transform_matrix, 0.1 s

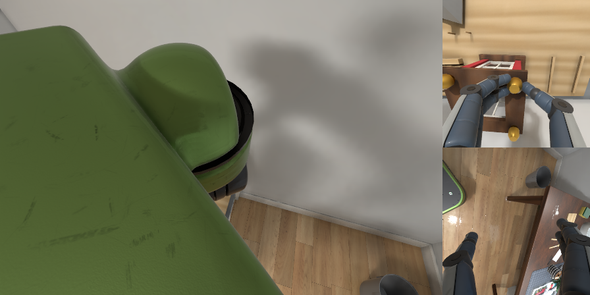R 339 -316 111, 40 -15 -90, 85 -31 43, 126, tips 0 -75 146, 12 74 147, -12 74 147. L 33 824 210, 3 -4 -100, -69 72 -6, 17, tips 0 17 145, 12 -17 146, -12 -17 146. Base. Head 68 55. Camera 59 70 998, 22 54 -82, 93 -38 0
right matrix: 0.344 0.849 0.400 0.339 0.939 -0.311 -0.147 -0.316 0.000 0.426 -0.904 0.111; gripper: 0.126; thumb: 0.000 -0.075 0.146; index: 0.012 0.074 0.147; middle: -0.012 0.074 0.147
left matrix: -0.726 -0.687 0.035 0.033 -0.688 0.724 -0.044 0.824 0.005 -0.056 -0.998 0.210; gripper: 0.017; thumb: 0.000 0.017 0.145; index: 0.012 -0.017 0.146; middle: -0.012 -0.017 0.146
base: 0.000 0.000 0.000
head: 1.181 0.952

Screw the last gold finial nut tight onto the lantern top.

right matrix: 0.344 0.850 0.400 0.339 0.939 -0.312 -0.146 -0.316 0.001 0.426 -0.905 0.111
left matrix: -0.885 -0.465 0.015 0.033 -0.465 0.885 -0.029 0.825 0.000 -0.032 -0.999 0.211; gripper: 0.002; thumb: 0.000 0.015 0.144; index: 0.012 -0.016 0.146; middle: -0.012 -0.016 0.146
